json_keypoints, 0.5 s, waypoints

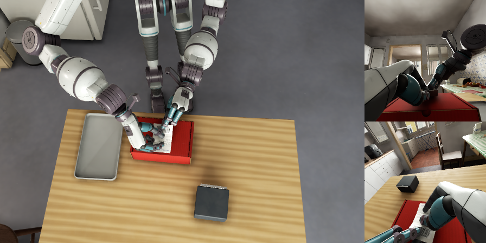R 646 -141 113, 3 72 -70, 94 -25 -22, 2, tips 22 42 153, 24 74 155, 8 55 93. L 591 -113 121, 58 -64 -50, -68 -5 -73, 0, tips 21 -50 152, 25 -67 155, 9 -55 81. Camera 1110 -155 1295, -40 9 -91, 20 98 1
{"right": {"points": [642.8, -227.1, 196.8, 635.4, -138.2, 115.8, 656.3, -143.7, 110.9], "thumb": [22.0, 41.9, 153.2], "index": [24.0, 74.2, 154.8], "middle": [8.2, 54.7, 93.0]}, "left": {"points": [521.2, -36.0, 180.6, 584.5, -113.6, 113.8, 598.1, -112.5, 128.4], "thumb": [21.4, -50.1, 152.5], "index": [24.7, -67.2, 154.7], "middle": [8.8, -55.0, 81.0]}}

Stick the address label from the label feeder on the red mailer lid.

{"right": {"points": [641.8, -227.4, 193.7, 634.7, -138.6, 112.6, 655.6, -144.1, 107.8], "thumb": [21.8, 41.7, 153.2], "index": [23.9, 74.5, 154.8], "middle": [8.4, 54.2, 92.4]}, "left": {"points": [520.8, -35.5, 181.1, 584.1, -113.2, 114.3, 597.7, -112.1, 128.9], "thumb": [22.6, -54.0, 151.4], "index": [24.7, -63.7, 153.6], "middle": [8.8, -55.0, 82.0]}}
